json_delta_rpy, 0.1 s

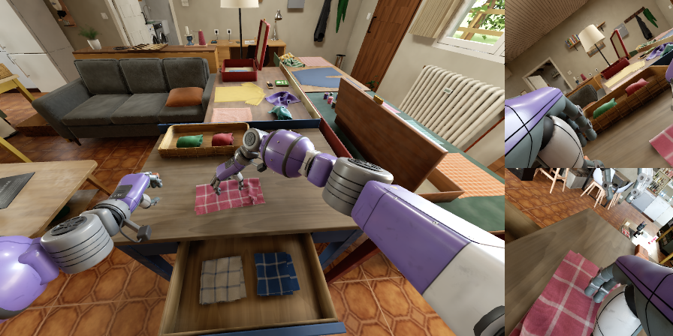R 558 44 829, 0 0 -100, -10 100 0, 66, tips 15 7 125, 24 89 125, 6 87 125, -10 40 65. L 483 248 932, 50 -1 -87, -87 0 -50, 26, tips 15 -26 124, 21 -68 125, 4 -68 125, -13 -68 122. Base. Head -5 45. Camera 162 -7 1330, 70 -6 -71, -9 -100 0

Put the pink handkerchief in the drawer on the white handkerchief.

{"right": {"grip": 0.76}}
